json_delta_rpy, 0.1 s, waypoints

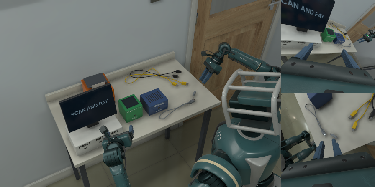R 417 -360 117, 21 50 -84, 79 -60 -16, 26. L 476 267 218, 54 -73 -42, -68 -67 30, 93. Base. Camera -106 821 1182, 47 -56 -68, -78 -63 -2

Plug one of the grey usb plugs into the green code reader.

{"right": {"position": {"x": 20.3, "y": -2.5, "z": -7.8}, "rotation": {"roll": 4.2, "pitch": -5.6, "yaw": 5.8}, "grip": 0.27}, "left": {"position": {"x": 0.3, "y": -17.8, "z": -1.9}, "rotation": {"roll": -0.2, "pitch": 0.3, "yaw": -0.2}, "grip": 0.48}, "base": {"forward": 0.3, "left": 0.6, "turn_left": 0.0}}
